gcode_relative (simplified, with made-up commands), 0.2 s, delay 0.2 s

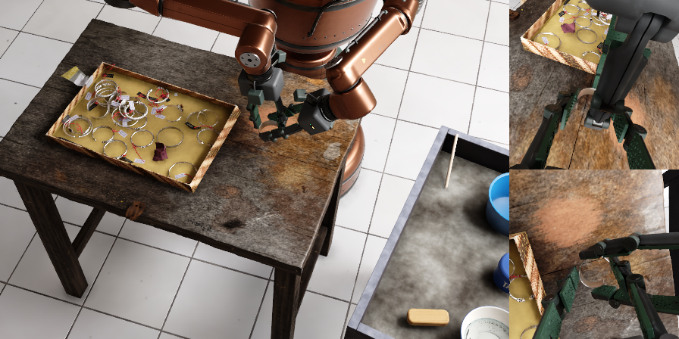R 449 -389 106, 5 14 -99, 73 67 13, 53. L 459 -385 101, -55 -49 -67, -68 73 3, 53. Camera 1446 -956 1459, -53 28 -80, 46 89 0

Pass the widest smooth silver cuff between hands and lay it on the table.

T1 G91 G1 X0.1 Y-0.3 Z0.1 A0.0 B0.0 C0.0 S69.7
T2 G91 G1 X0.0 Y0.0 Z0.0 A0.0 B0.0 C0.0 S47.5
